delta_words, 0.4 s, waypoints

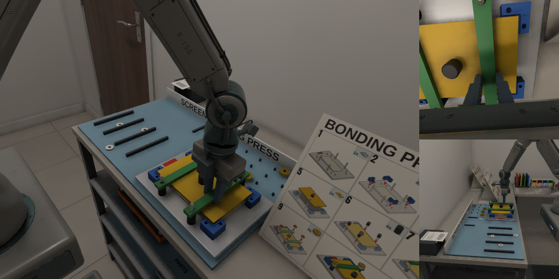R 40 430 402, -2 100 -1, 70 1 -72, 21. Base. Camera 1323, 4 58 82, 100 -7 0

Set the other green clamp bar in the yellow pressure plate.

R left 1 down 6 tipaway 0 close 21 B500500500
